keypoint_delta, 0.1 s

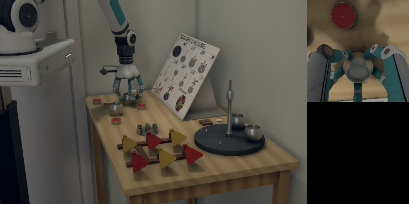R -124 545 1740, 0 100 0, 71 0 71, 54, tips 0 -33 146, 32 -10 146, 21 29 147, -21 29 147, -33 -11 147. Base. Camera 1357, -1 31 95, 100 3 0

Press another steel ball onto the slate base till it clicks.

R500500500513501512488501487t500532482i460513474m475465473r525465473l541513472
